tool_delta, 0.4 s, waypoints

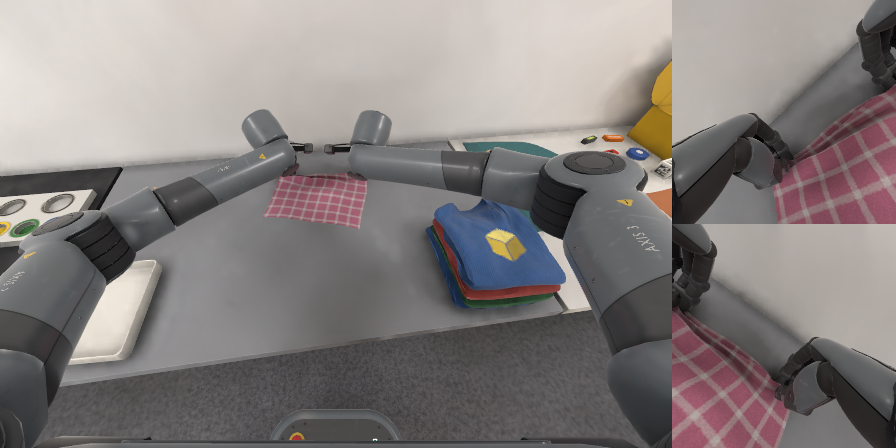R 58 496 601, 2 100 0, -1 0 100, 0, tips 17 42 122, 24 58 124, 6 59 125, -13 52 121. L -131 497 604, 0 100 0, 0 0 -100, 0, tips 16 -49 119, 24 -57 125, 6 -57 125, -13 -51 121. Base. Head 0 50. Camera 1295, 0 77 64, 100 0 0

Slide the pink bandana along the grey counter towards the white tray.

R500501505500500509500t504528485i498481492m500488495r500500500 L500499506500500509500t505480489i498519491m500511495r500500500 E500500
